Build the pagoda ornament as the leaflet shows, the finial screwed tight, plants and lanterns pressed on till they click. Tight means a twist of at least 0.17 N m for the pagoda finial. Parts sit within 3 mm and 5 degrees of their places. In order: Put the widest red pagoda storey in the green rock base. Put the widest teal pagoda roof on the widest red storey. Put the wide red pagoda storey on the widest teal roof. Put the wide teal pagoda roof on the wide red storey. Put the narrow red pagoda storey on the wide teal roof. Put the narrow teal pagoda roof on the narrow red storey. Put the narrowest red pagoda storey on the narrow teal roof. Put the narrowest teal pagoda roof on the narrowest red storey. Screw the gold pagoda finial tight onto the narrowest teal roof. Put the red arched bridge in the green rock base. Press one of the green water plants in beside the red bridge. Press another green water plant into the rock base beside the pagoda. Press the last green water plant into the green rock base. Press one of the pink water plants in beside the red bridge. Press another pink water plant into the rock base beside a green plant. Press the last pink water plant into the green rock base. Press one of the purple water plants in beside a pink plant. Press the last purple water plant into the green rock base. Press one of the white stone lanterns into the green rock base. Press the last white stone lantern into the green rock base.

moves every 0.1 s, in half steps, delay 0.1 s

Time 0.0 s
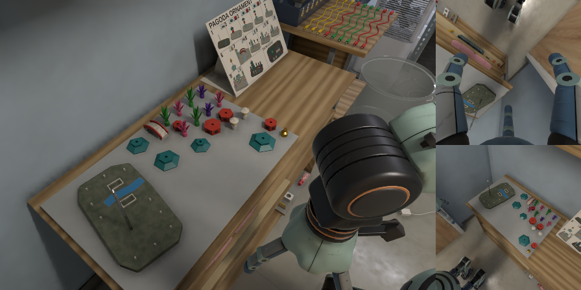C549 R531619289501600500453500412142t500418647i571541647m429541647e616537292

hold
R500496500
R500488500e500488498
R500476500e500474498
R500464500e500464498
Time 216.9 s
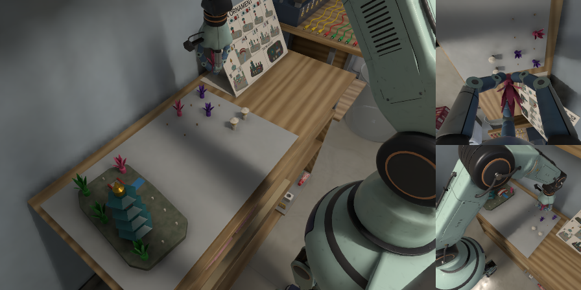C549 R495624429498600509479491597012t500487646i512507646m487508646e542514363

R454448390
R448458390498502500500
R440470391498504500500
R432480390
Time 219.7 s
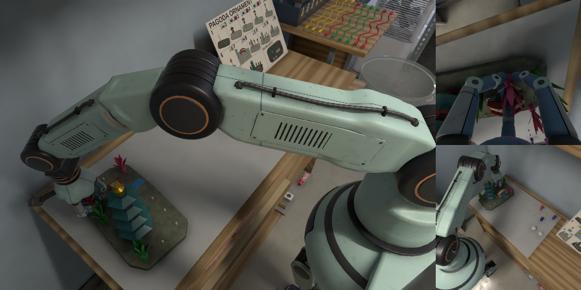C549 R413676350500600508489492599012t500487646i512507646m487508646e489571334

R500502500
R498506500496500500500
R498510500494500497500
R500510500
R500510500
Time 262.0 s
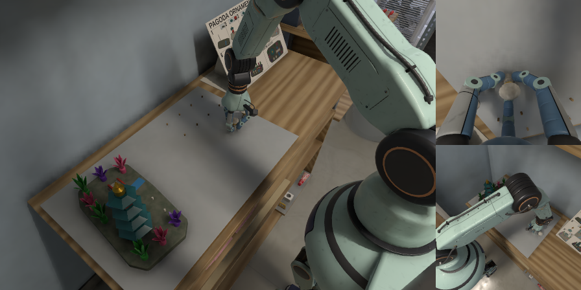C549 R513685431497600492400496493015t500485647i513507647m486508647e537550393

hold
R500496500t500512494
R500478500
R498460496
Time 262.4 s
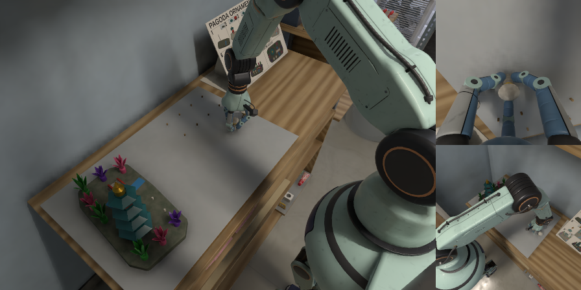C549 R513684431497600492400496493012t500486646i512507646m487508646e537550393

R490458483
R480464466500498500500
R464472440500494500500
R451474418498492500500
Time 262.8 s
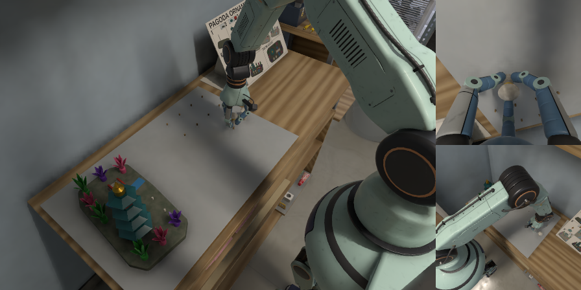C549 R511676427497600492400496493012t500486646i512507646m487508646e537542388

R442478405498492500500
R437484399500490500500
R437488397500488500500
R437488395498488500500
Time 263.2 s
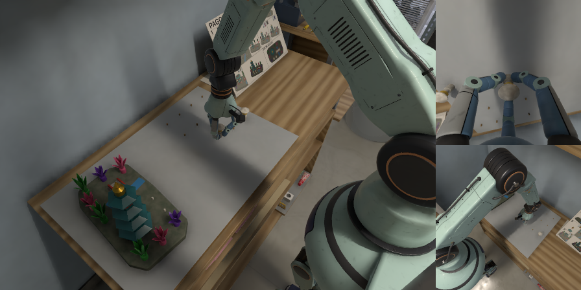C549 R498671407497600492401496486012t500486646i512507646m487508646e529535377

R437490395498488502500
R439494395498488502500
R437496395500488500500
R437496395500488500500
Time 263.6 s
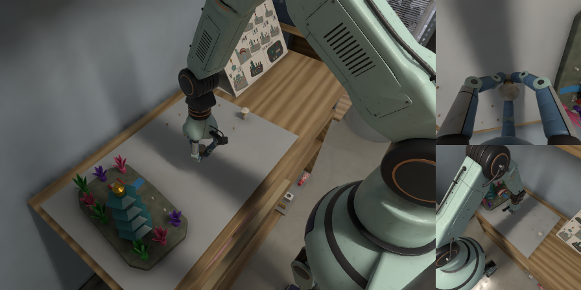C549 R485669384498600492403496477012t500486646i512507646m487508646e520531364

R437500393498490502500
R441502399498492502500
R444506407498492500500
R452510420498494500500
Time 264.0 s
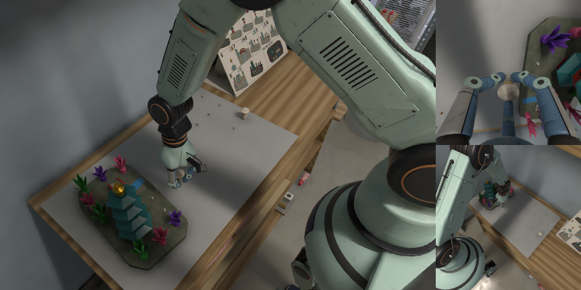C549 R471669361499600492405496469012t500486646i512507646m487508646e512531350

R468516444498496502500
R481520470
R491520489
R498520496
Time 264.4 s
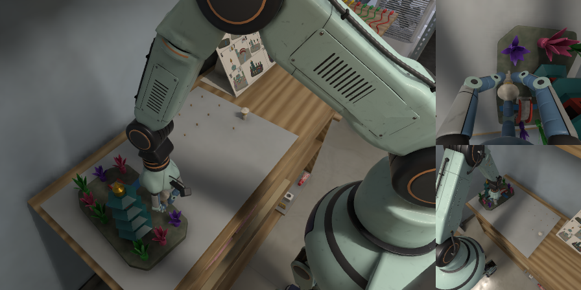C549 R463673348499600491406496466012t500486646i512507646m487508646e506536343

R500514500
hold
R500502500
hold
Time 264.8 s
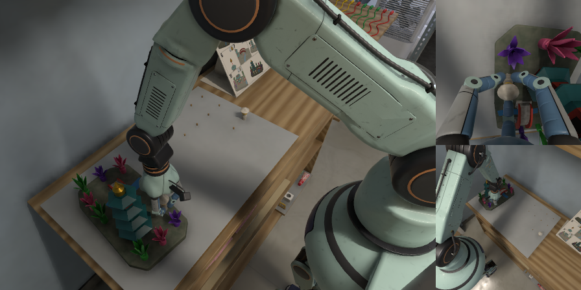C549 R463675348499600491406496466012t500486646i512507646m487508646e505537343

hold
hold
R500502500502500498500
R500506500505500494500
R498510500505500494500
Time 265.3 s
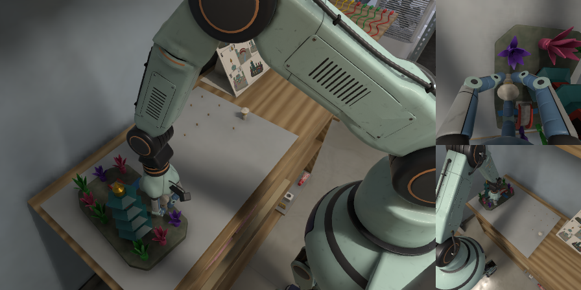C549 R463676348499600492406496466012t500486646i512507646m487508646e505537343

R500512502
R502510502502500500500
R502510500
R500512498
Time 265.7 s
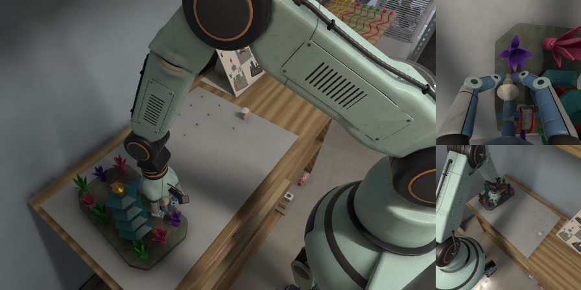C549 R463678348501600494406499466012t500486646i512507646m487508646e503539342

R500512500
R502510500
R500500500
hold
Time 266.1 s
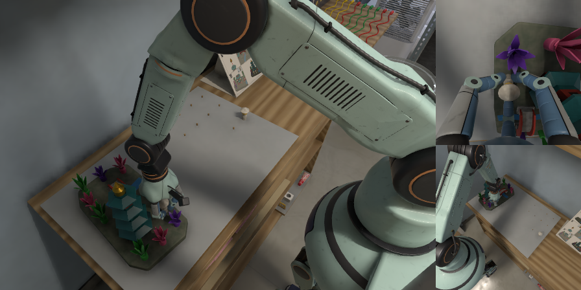C549 R463679348501600494406499466012t500487646i511507646m487508646e502540342

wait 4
Rt500511495i487492493
R502502500t500505498i494496497m507495496
Rt500499500i500501500m499500500
Rt500498500i502501500m498501500
Rt500496500i503502500m497502500
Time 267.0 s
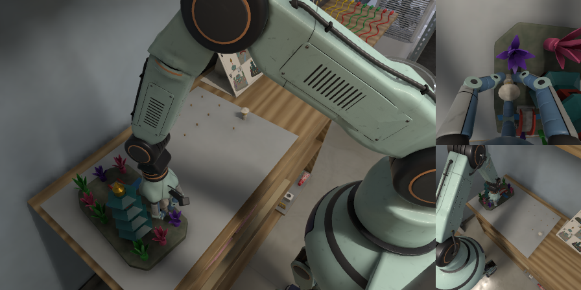C549 R463679348501600494406499466016t500485646i513508646m485509647e503540342

Rt500488500i510505500m491505500
Ri511505500m490505500
Ri508504500m491505500
R500498500m493503500
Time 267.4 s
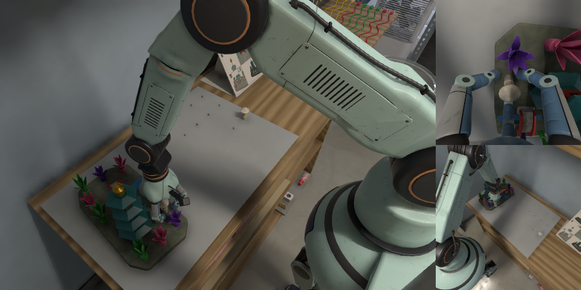C549 R463679348501600494406499466037t500474646i523513646m477514646e502540342

R500482500i501500500m495502500
R500458500m500500501
R500442500m503499500
R500442500
